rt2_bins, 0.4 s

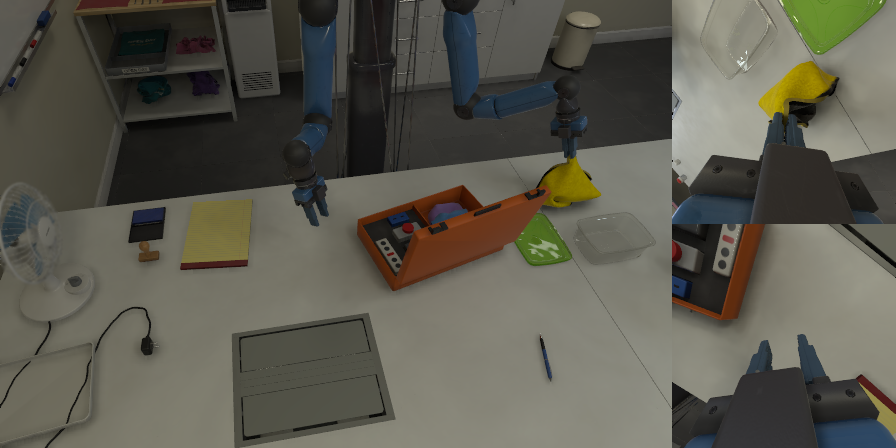R 487 -285 159, 22 22 -95, 71 -70 0, 39. L 393 555 214, 29 26 -92, -69 -61 -39, 8. Base. Camera 1446 -389 1182, -67 11 -74, 16 99 0

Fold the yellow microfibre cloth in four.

0 128 128 128 128 128 128 150 122 132 169 144 109 124 236 128 128 128
